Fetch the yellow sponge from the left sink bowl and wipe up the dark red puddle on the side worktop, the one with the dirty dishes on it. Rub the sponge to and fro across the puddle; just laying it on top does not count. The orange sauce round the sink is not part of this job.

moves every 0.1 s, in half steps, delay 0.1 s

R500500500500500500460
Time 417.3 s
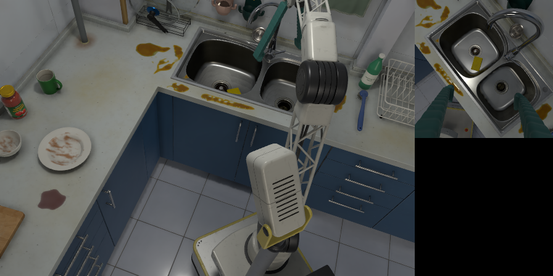C555 R601795572500600500590500543190e598705444

R491508505500500500460
R476520514500502500460
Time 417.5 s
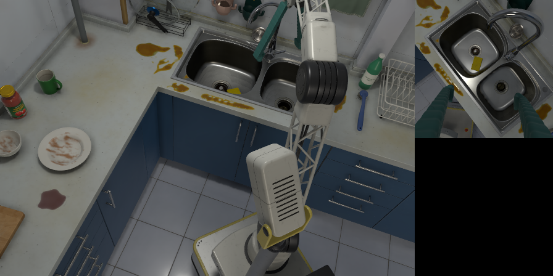C555 R600796572500600500590500543190e598706444

R457538524
R440554533500502500460
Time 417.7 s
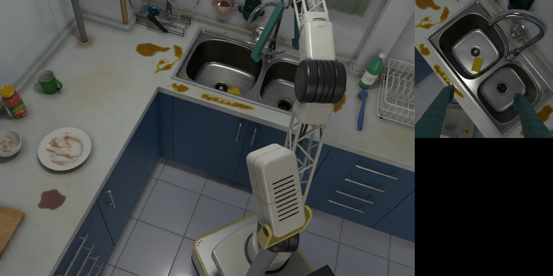C555 R596799574500600500591500542181e597706447

R431566540500504502460
R427572543500506502460
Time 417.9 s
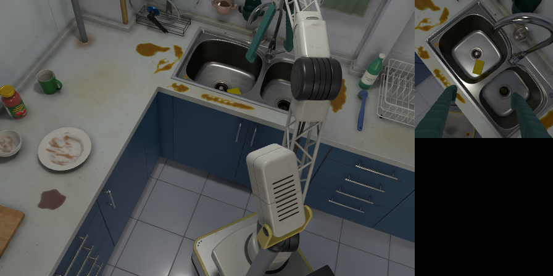C555 R588806579501600499591500541164e594708451

R429576543502506502460
R431578542502506502460
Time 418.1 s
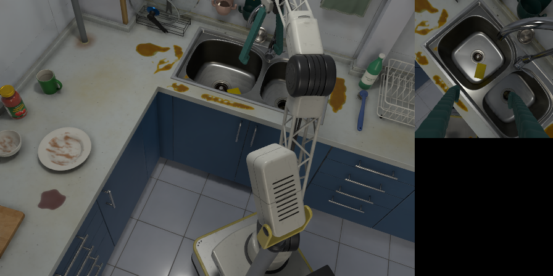C555 R581815583501600499592499538146e591710456

R439582539503506504460
R445590538503506504460
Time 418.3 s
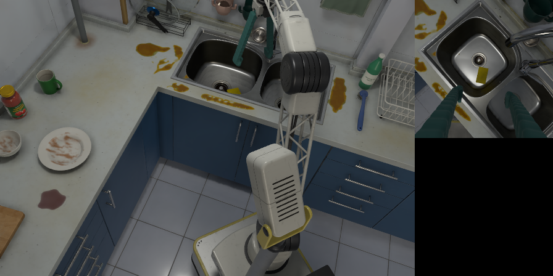C555 R574824588501600499593499536128e589712461

R454594533503506504464
R462600530502506502500
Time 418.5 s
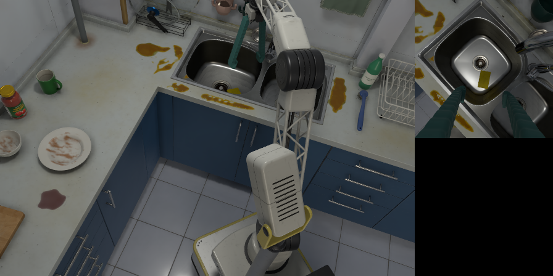C555 R568834591501600499594500534110e586714466

R473604524502506502500
R483606519502504502500
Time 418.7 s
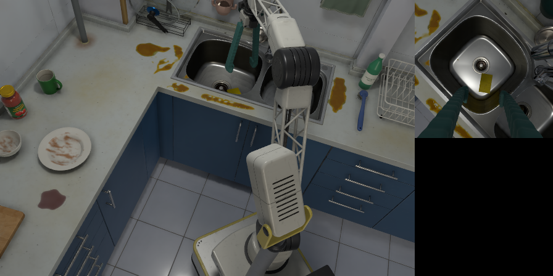C555 R565845594501600499595499532093e584717471

R496610513504504501500
R503610508504504501500
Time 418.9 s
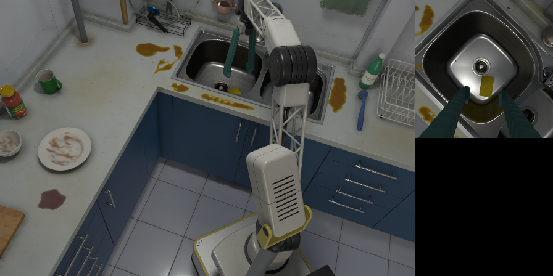C555 R564857596501600499595499531092e584719474

R508606503502504502500
R512602500
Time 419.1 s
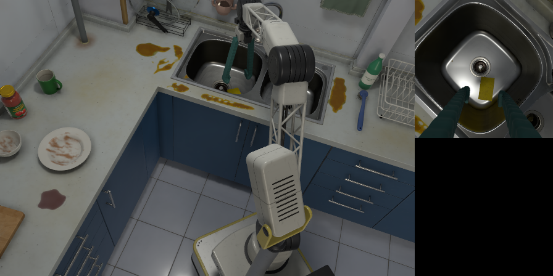C555 R565869596501600499596500529092e584720477

R514582498
R512560496
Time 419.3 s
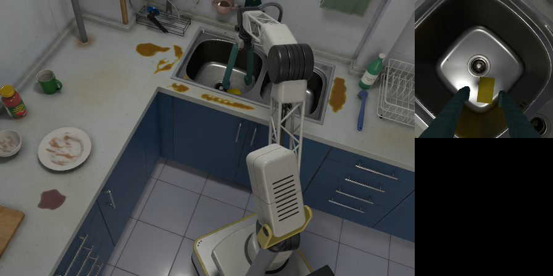C555 R567879596500600499596500529092e584722480

R508532497
R504512499
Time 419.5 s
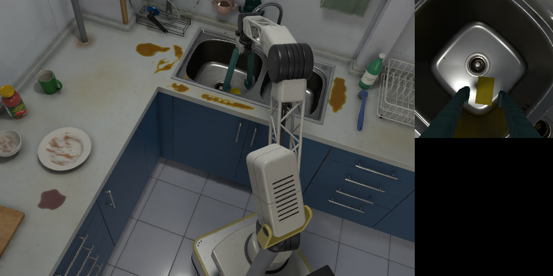C555 R568883596500600499596500529092e584723481

hold
hold
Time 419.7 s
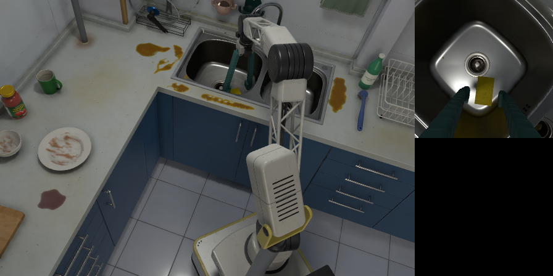C555 R568883596500600500596500529092e584723481

R500502500
R498514500
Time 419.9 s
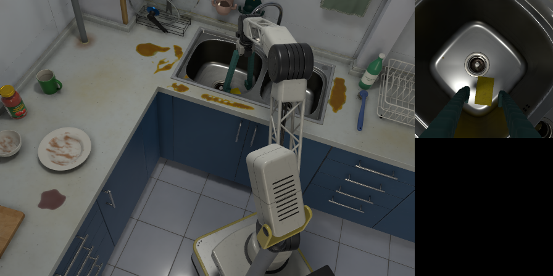C555 R568883596500600500596500529092e584723481

R498530500
R500548502
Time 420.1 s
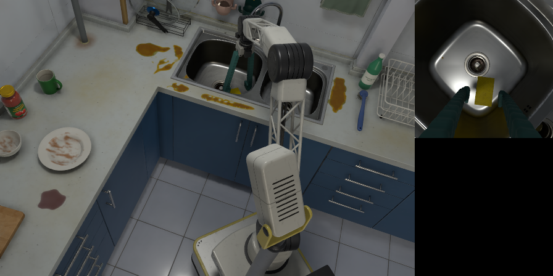C555 R568887596500600500596500529092e584723482

R500560502
R498558500
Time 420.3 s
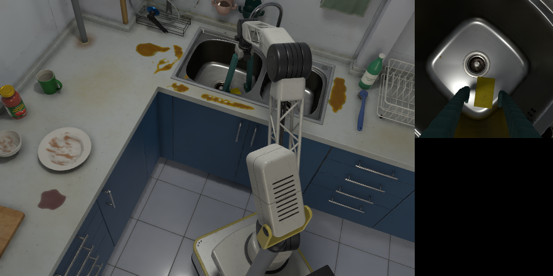C555 R568893596500600499596500529092e584725485

R498546500502500500460
R500534500502500500460
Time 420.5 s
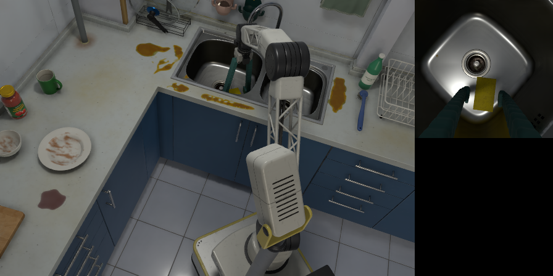C555 R568898596500600500596500529092e583726487

R500526500500500502460
R500516500
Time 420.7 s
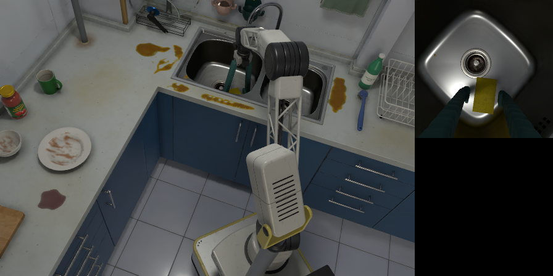C555 R568901596500600500596500529091e583727489

hold
R500500500500500500460
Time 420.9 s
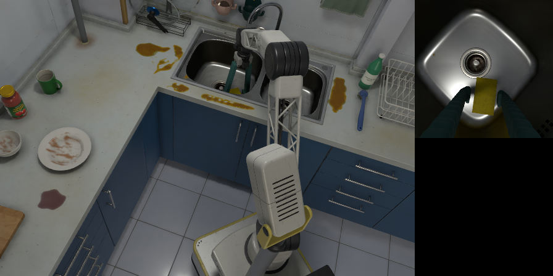C555 R567902596500600500596501529077e583728489

R502498500500500500467
hold
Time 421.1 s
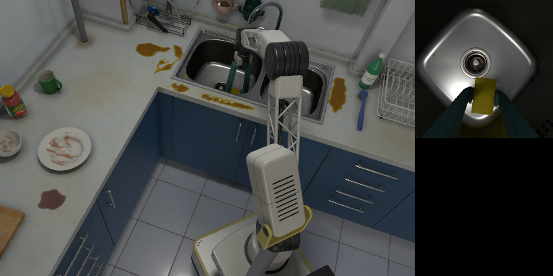C555 R568902596500600500596501529061e583728489

R500500500
hold
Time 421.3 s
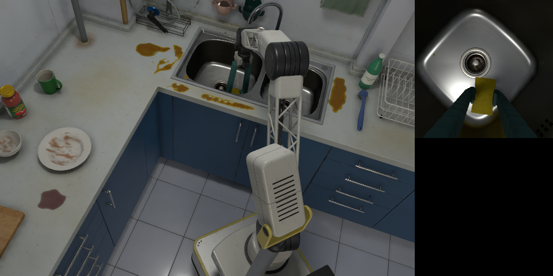C555 R568902596499600500596501529049e583728489

hold
hold
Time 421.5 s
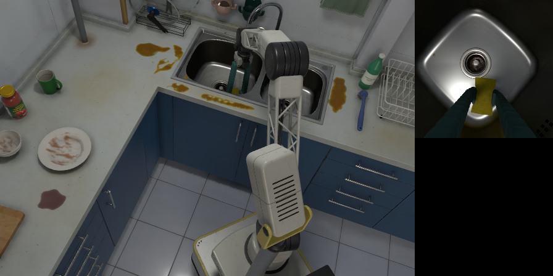C555 R568902596500600500596501529047e583728489

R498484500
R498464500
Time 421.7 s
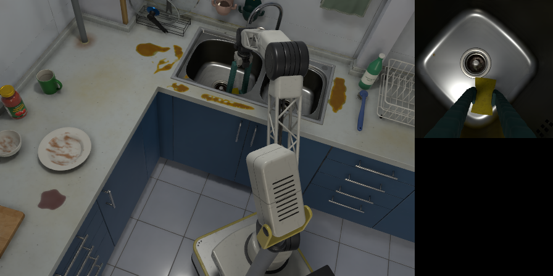C555 R567901596500600500596501529047e583727488

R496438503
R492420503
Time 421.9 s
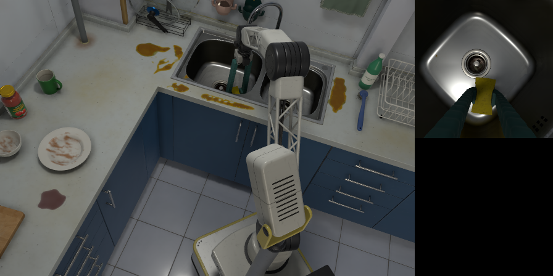C555 R567895596500600500596500529051e584726486

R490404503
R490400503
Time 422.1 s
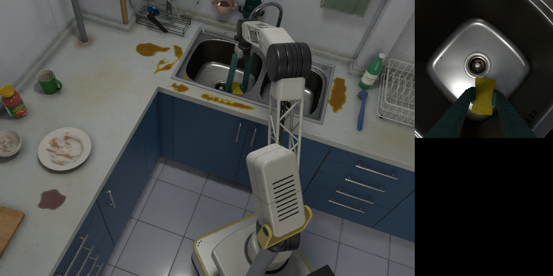C555 R566884597500600500596500529052e584723482

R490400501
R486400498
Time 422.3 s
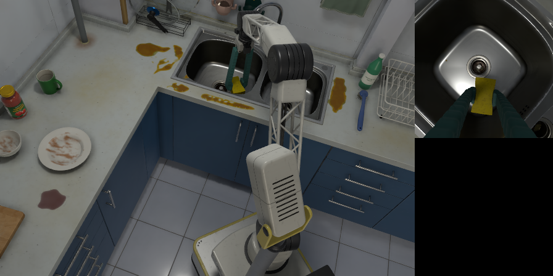C555 R565874597500600500596500529052e584721478

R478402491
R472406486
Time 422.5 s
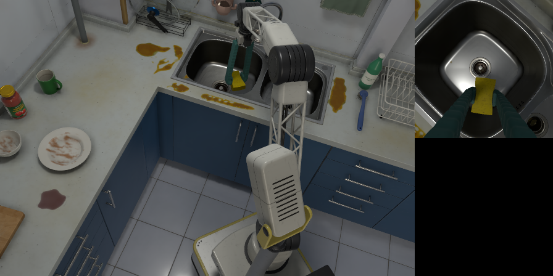C555 R563863596500600500596500529052e584719475

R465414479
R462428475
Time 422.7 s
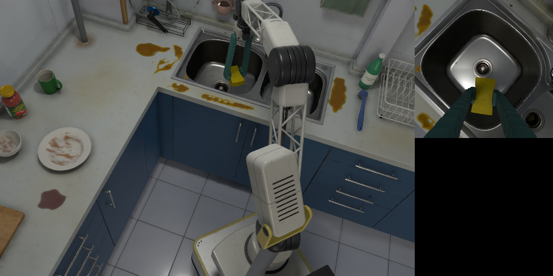C555 R558851593500600500596500529049e582717471

R468448476
R477468483
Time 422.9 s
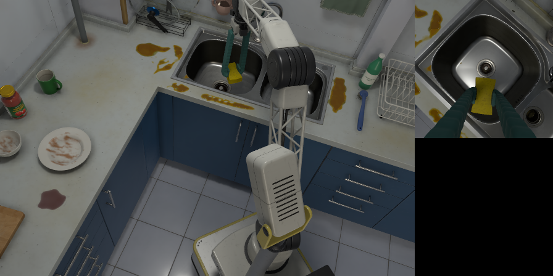C555 R556847591500600501596500529047e581715467

R489488492498500500500
R495496497
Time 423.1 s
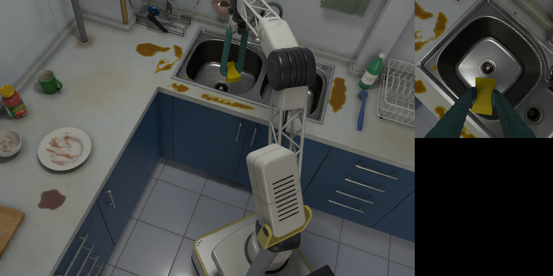C555 R554845590500600500596500529047e581715467

hold
hold
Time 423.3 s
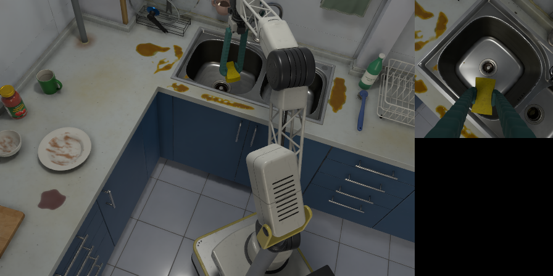C555 R554845590500600500596500529047e581715467

R486488490
R472474478
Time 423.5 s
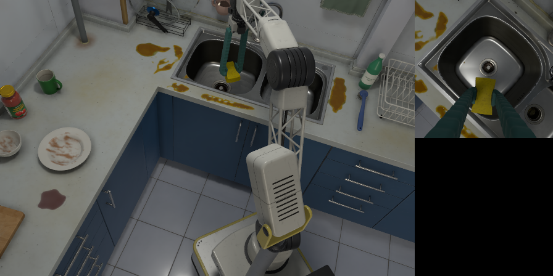C555 R553845589500600500596500529047e581715466

R452464461
R436462449
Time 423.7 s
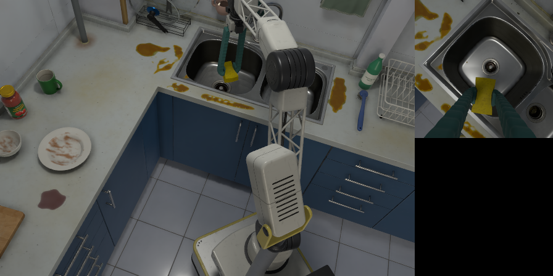C555 R548841586500600500596500529047e579713463

R424468436500502500500
R421478431498506502500
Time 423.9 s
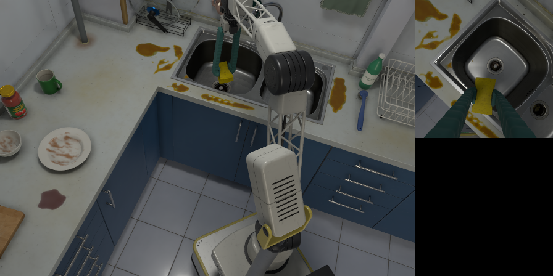C555 R540837579501600501596499528047e577711457

R419488427498508502500
R419494429498508502500
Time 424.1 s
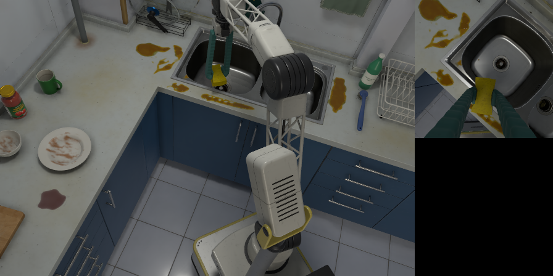C555 R532836571501600501597499525047e575709451

R417498427498508502500
R419498429496510503500
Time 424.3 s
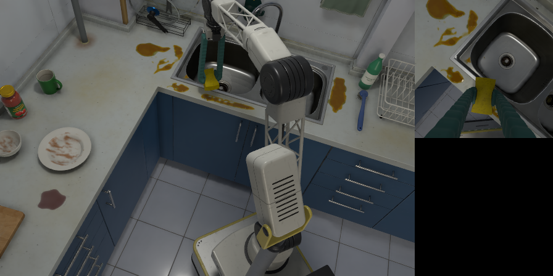C555 R523835563501600501597498522047e573708446

R419498427497510505500
R419500427497512505500
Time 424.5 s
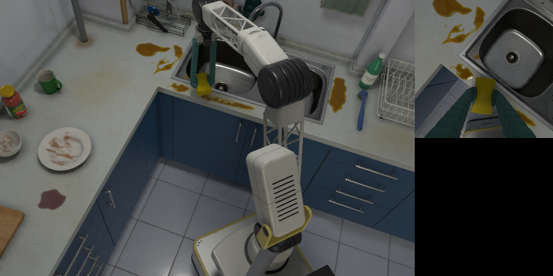C555 R514835555501600501598498519047e571707442

R419500427497512505500
R417500429496512503500
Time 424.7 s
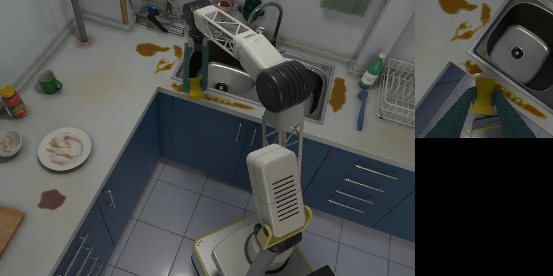C555 R503835545501600501599499513047e569706438

R419498429498512502500
R417500429499512504500
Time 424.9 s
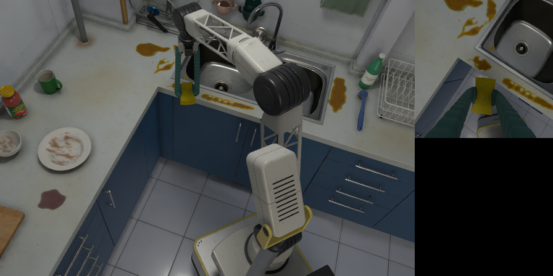C555 R496835540502600501600498510047e567706435

R419498427497512505500
R417500427497512505500
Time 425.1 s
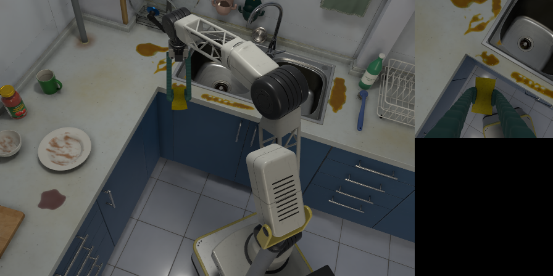C555 R487835531502600502600498505047e565705432

R417500427497514505500
R419498427497514505500
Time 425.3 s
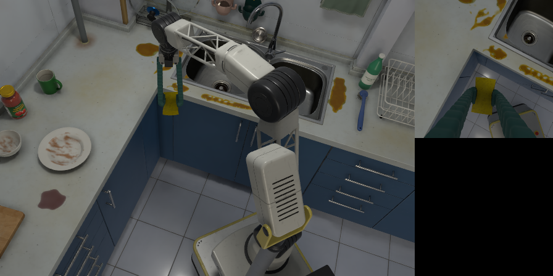C555 R478835523501600502600499500047e563705429

R419500429496512503500
R417500429496512503500
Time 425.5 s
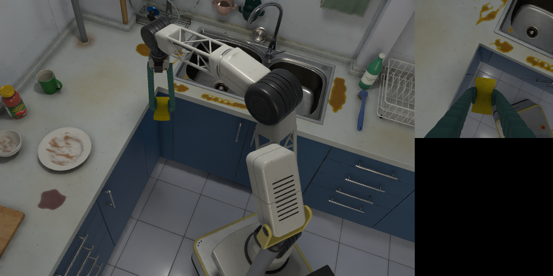C555 R470835516502600502600498495047e560705427

R417500429497514505500
R417498429497514505500
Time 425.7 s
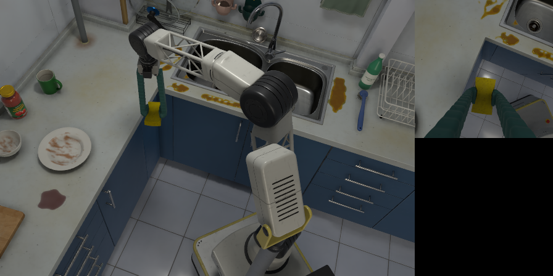C555 R461835508502600502600499490047e556706425

R417500429497512505500
R417500429497512505500
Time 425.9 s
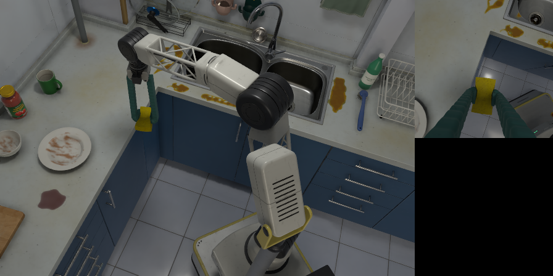C555 R452835500501600502599499486047e553706424

R417498427497512505500
R417500427496512503500
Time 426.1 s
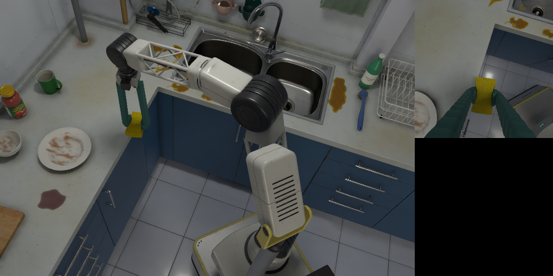C555 R443834492501600502598499481047e549707422

R417502429496510503500
R417500429496510503500
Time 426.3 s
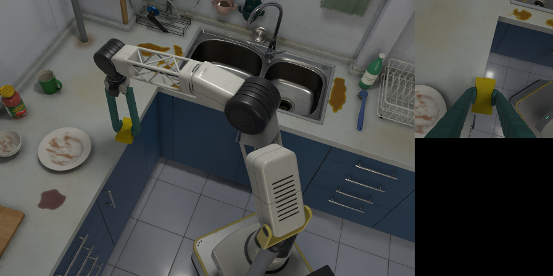C555 R434835484501600502597499477047e544708421

R419498429497510505500
R417500429497510505500
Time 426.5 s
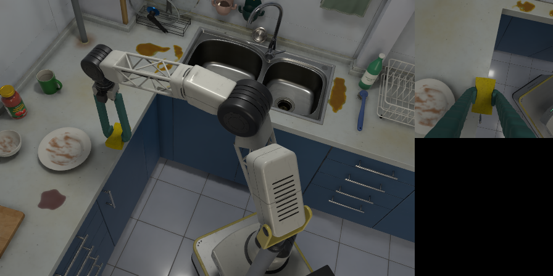C555 R425834476501600501596499473047e539710419

R417498429496510503500
R417500429496508503500
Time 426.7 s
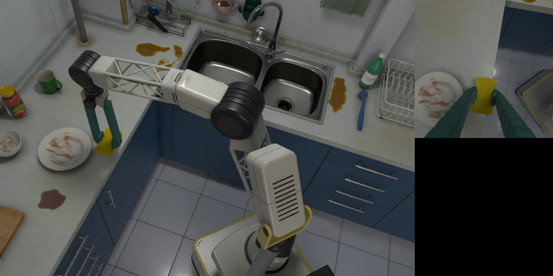C555 R416834468501600501595499470047e533712418

R417500429496506503500
R419498429
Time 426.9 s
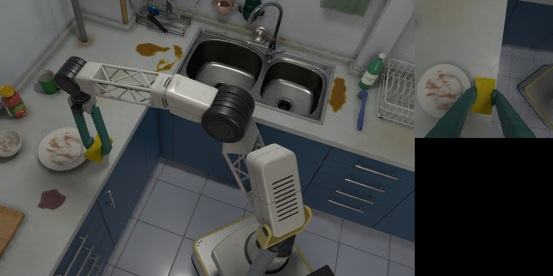C555 R408834460501600501595499467047e527714416

R421502431
R428500436
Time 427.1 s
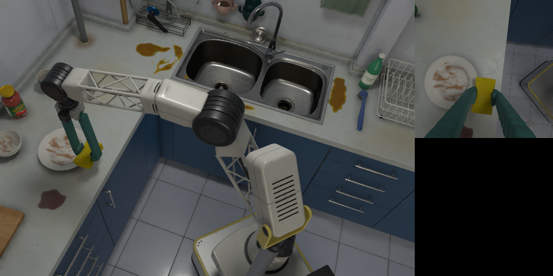C555 R399834453501600501594499467047e520717415

R444500452
R465500467
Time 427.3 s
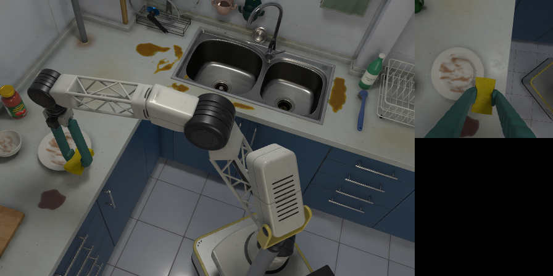C555 R392834447501600501594499467047e515719413

R482498485
hold
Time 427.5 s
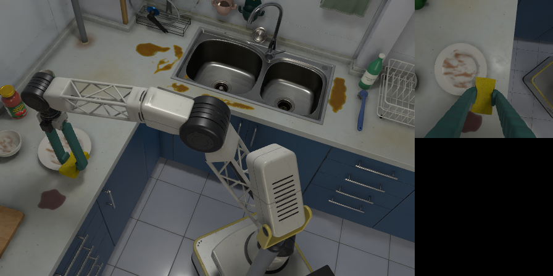C555 R390834445501600500594499467047e513720413

hold
hold
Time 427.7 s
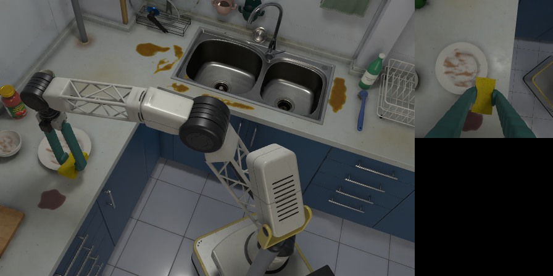C555 R390834445500600500594500467047e514720413

R497502482
R492504461
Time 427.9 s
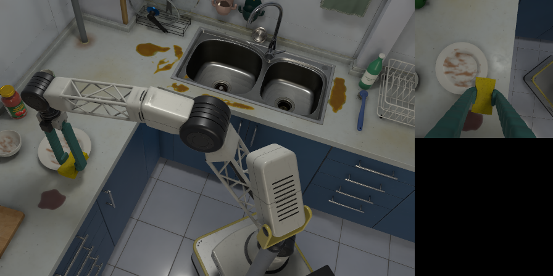C555 R390834444500600500594500467047e514720412

R487508437
R484510421
